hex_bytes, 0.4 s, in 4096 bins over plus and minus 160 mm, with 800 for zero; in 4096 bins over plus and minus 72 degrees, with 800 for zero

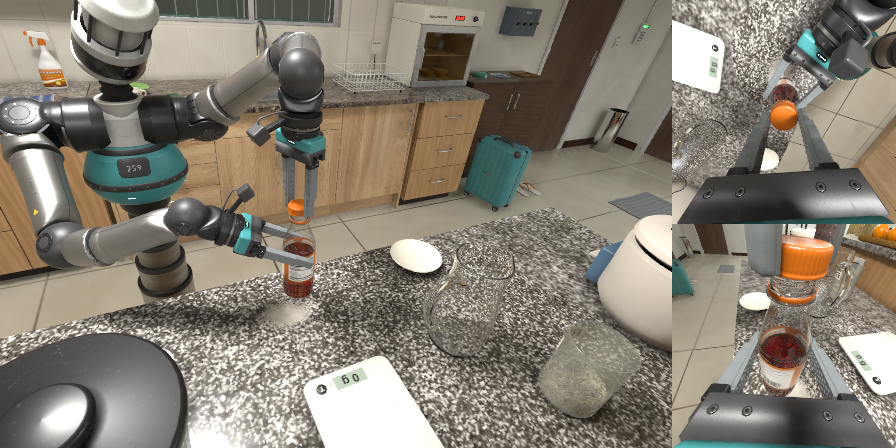R -27 459 565, 91 39 16, 17 0 -99, 64. L -40 349 561, 1 100 0, -76 1 65, 39. Camera 599, 4 57 82, 100 -8 0

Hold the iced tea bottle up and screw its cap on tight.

8008008008008008004697ED7F87E57FE800954970
